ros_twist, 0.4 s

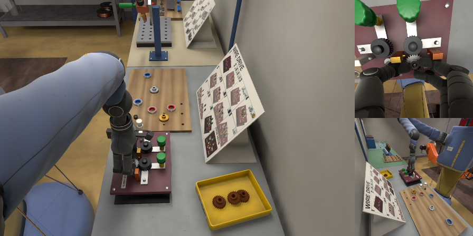R 574 -254 74, -1 0 -100, -40 -92 0, 9, tips 0 -17 159, 15 19 161, -15 9 158. Base. Camera 590 -725 730, 21 67 -71, 96 -29 1

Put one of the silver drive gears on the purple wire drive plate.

twist: {linear: {x: 0.001, y: 0.001, z: -0.012}, angular: {x: 0.00, y: 0.00, z: 0.00}}
gripper: {position: 0.000}
thumb: {thumb_x: 0.000, thumb_y: 0.002, thumb_z: -0.001}
index: {index_x: 0.000, index_y: -0.002, index_z: -0.003}
middle: {middle_x: 0.000, middle_y: 0.000, middle_z: 0.000}
cmd_vel: {linear: {x: 0.000, y: 0.000}, angular: {z: 0.000}}
